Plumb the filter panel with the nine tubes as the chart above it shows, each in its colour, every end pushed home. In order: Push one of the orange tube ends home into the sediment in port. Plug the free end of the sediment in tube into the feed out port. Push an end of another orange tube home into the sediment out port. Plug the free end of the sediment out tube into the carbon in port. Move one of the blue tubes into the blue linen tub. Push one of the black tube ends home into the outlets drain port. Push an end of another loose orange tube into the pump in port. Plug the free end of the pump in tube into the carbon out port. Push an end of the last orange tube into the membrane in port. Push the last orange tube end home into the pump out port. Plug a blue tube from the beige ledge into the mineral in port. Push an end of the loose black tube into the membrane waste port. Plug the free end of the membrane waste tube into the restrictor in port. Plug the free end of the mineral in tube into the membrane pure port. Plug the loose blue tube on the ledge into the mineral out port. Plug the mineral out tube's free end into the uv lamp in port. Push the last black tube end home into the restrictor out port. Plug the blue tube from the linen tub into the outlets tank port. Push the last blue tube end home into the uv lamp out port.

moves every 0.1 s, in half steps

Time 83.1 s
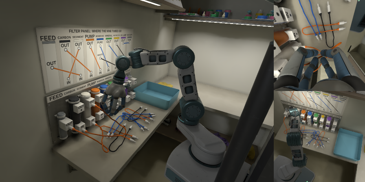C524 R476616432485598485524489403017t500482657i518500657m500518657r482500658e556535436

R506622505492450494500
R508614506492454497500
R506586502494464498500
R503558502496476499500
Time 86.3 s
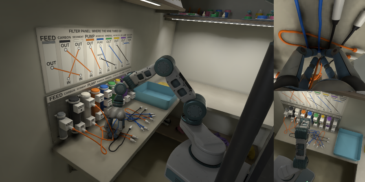C524 R479651434493592463559474424019t500479657i518500658m500518657r483500657e540550449

Rt500508497i489500495m500490495r510500495
Rt500522488i468500479m500470480r530500479
Rt500534477i454500461m500456462r544500461
Rt500535474i452500455m500456458r543500458
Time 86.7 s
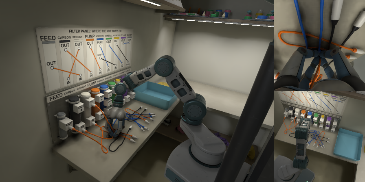C524 R479651435493592463559474424006t500485655i513500655m500510653r491500653e540550449

Rt500532477i456500459m500460462r540500462
Rt500531477i456500458m500460462r540500462
hold
hold
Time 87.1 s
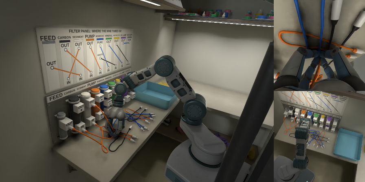C524 R479651434493592462559473424006t500485655i513500655m500510653r491500653e540550450

hold
hold
hold
hold
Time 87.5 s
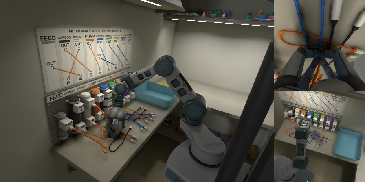C524 R479651434493592462559473424006t500485655i513500655m500510653r491500653e540550450

hold
hold
hold
hold
